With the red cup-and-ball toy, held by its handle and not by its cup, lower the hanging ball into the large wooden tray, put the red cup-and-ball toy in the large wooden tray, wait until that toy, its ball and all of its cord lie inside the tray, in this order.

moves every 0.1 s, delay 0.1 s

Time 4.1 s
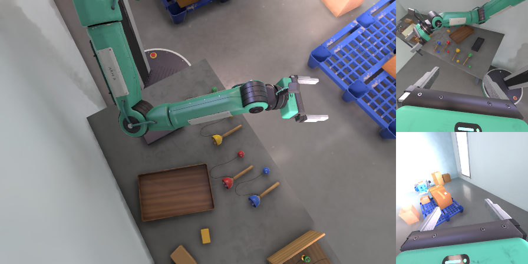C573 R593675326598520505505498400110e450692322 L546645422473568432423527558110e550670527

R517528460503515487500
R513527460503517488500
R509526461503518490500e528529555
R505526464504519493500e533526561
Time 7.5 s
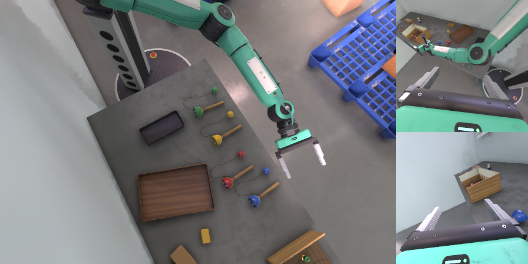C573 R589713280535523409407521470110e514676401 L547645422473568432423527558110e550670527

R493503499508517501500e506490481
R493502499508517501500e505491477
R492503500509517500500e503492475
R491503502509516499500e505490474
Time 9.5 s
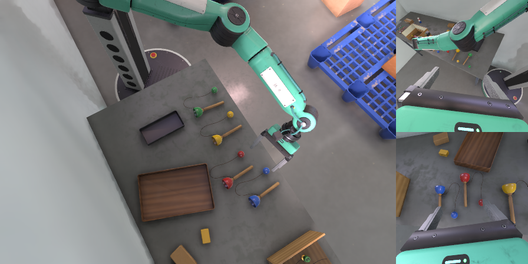C573 R557730295453578459437503578100e522658383 L546645422473568432423527558110e550670527

R493501504
hold
hold
hold
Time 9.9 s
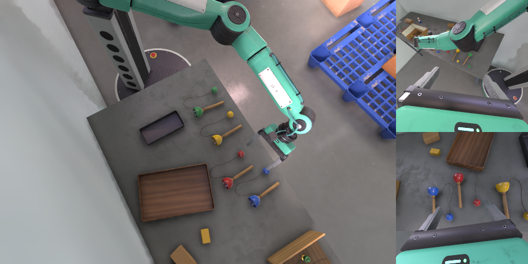C573 R554731297452580464440500580100e522657384 L546645422473568432423527558110e550670527

R495503496500501500481
R492508492501501499460
R487516487501503499460
R484523483501505498465e492510472
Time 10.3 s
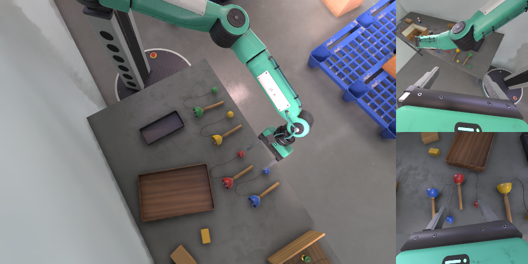C573 R552733294452580465442500581066e521658382 L547645422473568432423527558110e550670527

R481529482502505498500
R483529484502504498500
R484529488
R487525491
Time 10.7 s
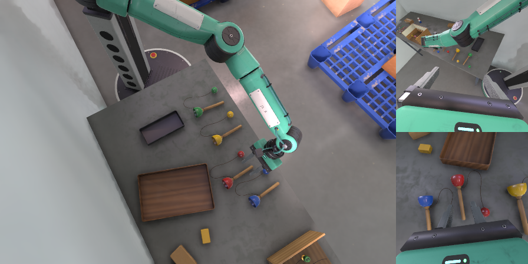C573 R545745287451582470447499585042e518663372 L546645422473568432423527558110e550670527

R489521494
R492516495
R493512497
R495507499
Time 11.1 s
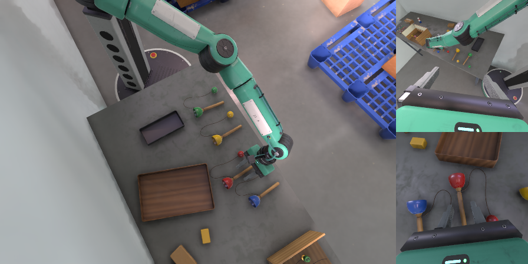C573 R541754284451582470447500585042e513669366 L546645422473568432423527558110e550670527

hold
hold
R499498501
hold
hold
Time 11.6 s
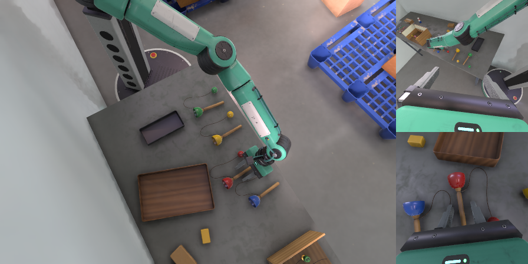C573 R541756284451582470447500585042e512670365 L546645422473568432423527558110e550670527

R498499501
hold
R498499502
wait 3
R498498501500500500460
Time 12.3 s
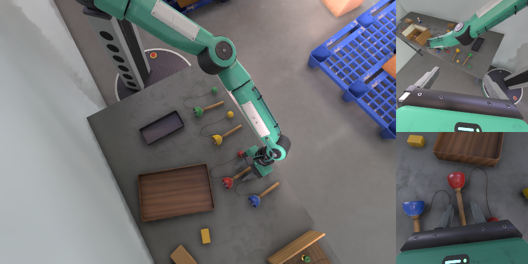C573 R541756284451582470447500585042e512670365 L546645422473568432423527558110e550670527

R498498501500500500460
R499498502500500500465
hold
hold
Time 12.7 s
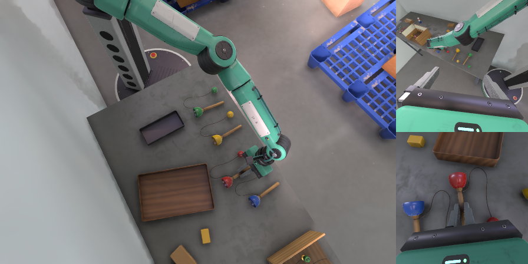C573 R541756284451582470447499585010e513670365 L546645422473568432423527558110e550670527

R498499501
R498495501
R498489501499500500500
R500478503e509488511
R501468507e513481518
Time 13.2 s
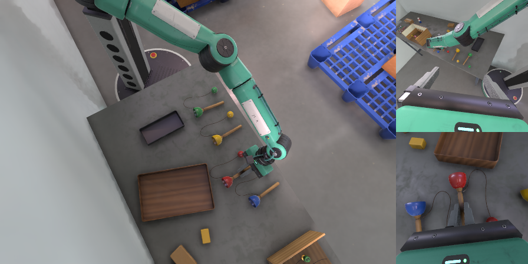C573 R541753284451582470447500585010e513670367 L546645422473568432423527558110e550670527

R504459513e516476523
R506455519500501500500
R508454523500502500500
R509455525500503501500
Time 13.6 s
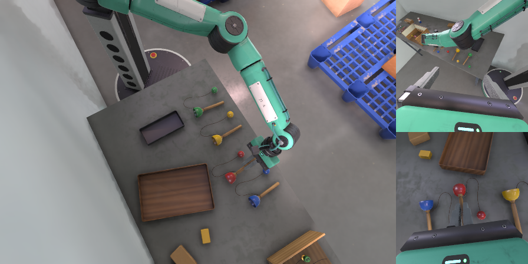C573 R543737290452582470448500585000e520660378 L546645422473568432423527558110e550670527

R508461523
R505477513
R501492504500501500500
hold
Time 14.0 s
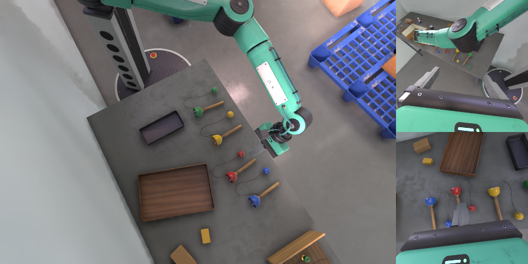C573 R546724297451582471450500586000e524652388 L546645422473568432423527558110e550670527

hold
R500505499500499500514
R502513497500498500532
R503525494500497500500
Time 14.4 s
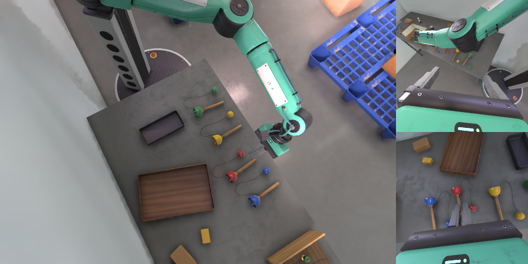C573 R547726297451582471449500586016e524653387 L546645422473568432423527558110e550670527

R503534491500495500500
R501539491500495500500
R498538492500496499500
R495535494
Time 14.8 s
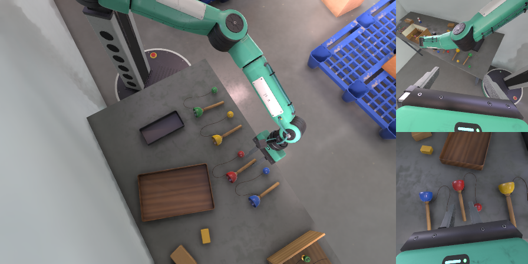C573 R548740293452582468444500583032e520661381 L547645422473568432423527558110e550670527

R494531495e489516477
R493524495
R493519495
R494513497500500500500
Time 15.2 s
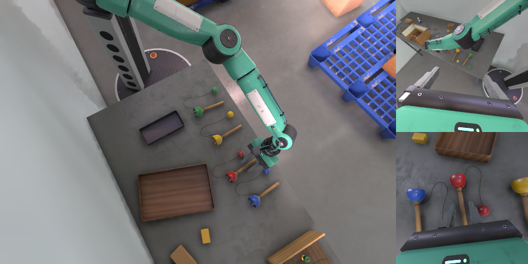C573 R546753291453582468444500583032e516668373 L546645422473568432423527558110e550670527

R496507498
R497503500
hold
hold
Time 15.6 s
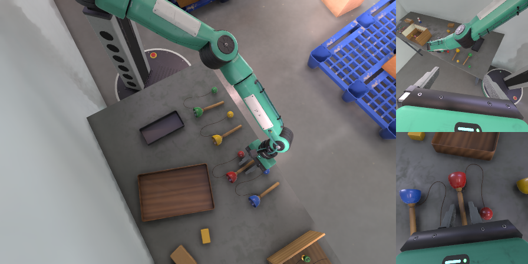C573 R545757290452582468444500583032e514670370 L546645422473568432423527558110e550670527

R499498501
R499498501500500500468
hold
hold
hold
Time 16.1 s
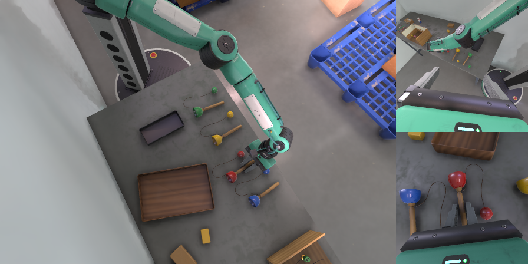C573 R545756290452582468444500583011e514670370 L546645422473568432423527558110e550670527

R498497501
R498491501
R499482502
R501469506500500499500
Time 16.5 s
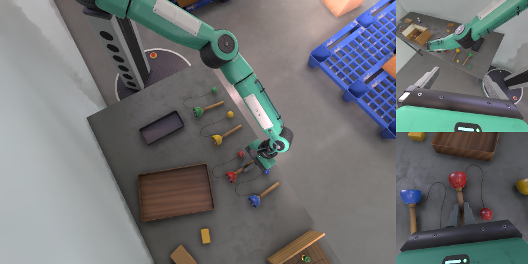C573 R545755290453582468444500583010e515670371 L546645422473568432423527558110e550670527

R502459510e515477523
R503451516500501500500e516471526
R505447520500503501500
R507445523500504501500
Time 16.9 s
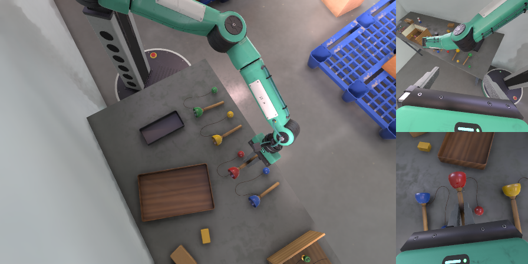C573 R546740293454583468444500583010e521661382 L547645422473568432423527558110e550670527

R507446524500504501500
R507446523500504500500
R506446521500504500500e506471518
R504444516500504501500e505469512
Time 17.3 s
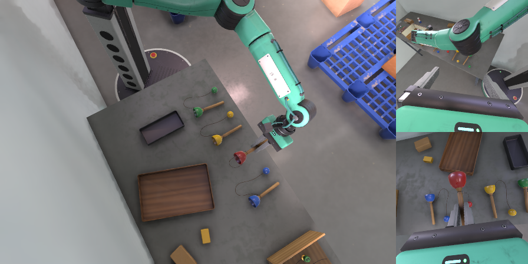C573 R549718303452582470448500586010e525649394 L547645422473568432423527558110e550670527

R502444511500504501500
R501451505500503500500
R499461502500502500500
R498472500
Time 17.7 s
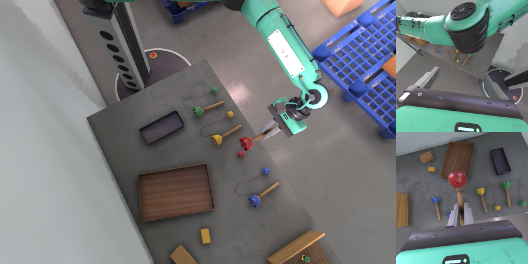C573 R551696308450582473453500588010e527637400 L546645422473568432423527558110e550670527

R498482500
R499490500
hold
hold
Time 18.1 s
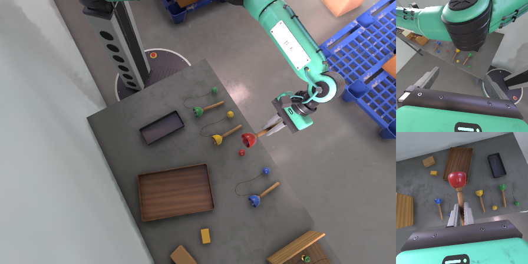C573 R551688308450582473453500588010e527634400 L547645422473568432423527558110e550670527

hold
hold
hold
R499500499
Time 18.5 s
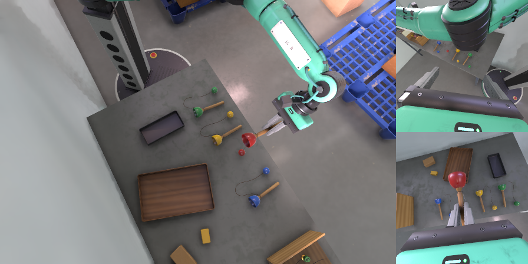C573 R551688308450582473453500588010e527634400 L547645422473568432423527558110e550670527

hold
hold
hold
hold
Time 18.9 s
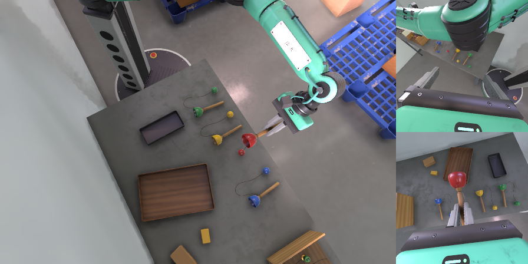C573 R551688307450582473453500588010e527634400 L547645422473568432423527558110e550670527

hold
hold
hold
hold
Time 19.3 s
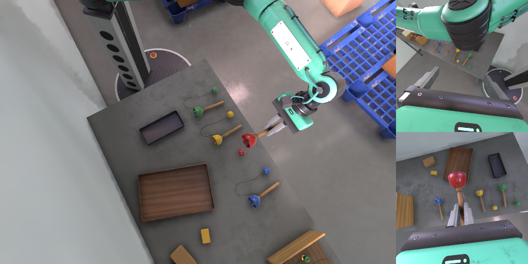C573 R551688307450582473453500588010e527634400 L547645422473568432423527558110e550670527

R495489498
R490479495500498500500e501488499
R484471492500496500500
R480469490500494500500
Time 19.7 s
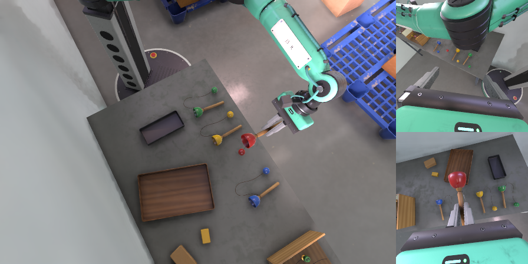C573 R550684306450582473452500588010e527631400 L547645422473568432423527558110e550670527

R476469487500493500500
R471471483500493501500
R466479480500492501500
R462486476499492500500
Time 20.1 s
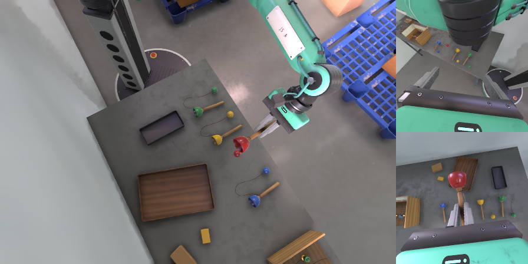C573 R541672301453582469444500583010e527625403 L546645422473568432423527558110e551670527

R457494473499493500500e500494495
R454497471500493500500e500492490
R455499472500492500500e501494485
R458500474500493501500e500495487
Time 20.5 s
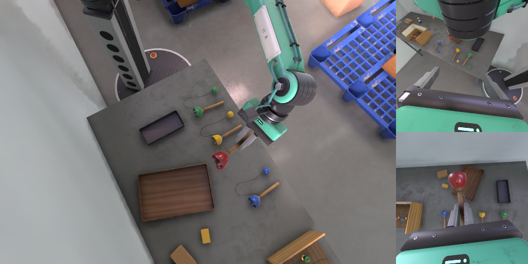C573 R524668290457582463435500576010e527621401 L547645422473568432423527558110e551670527

R464503478499493501500
R468508481500493500500
R473512484499492500500
R476518488499492500500
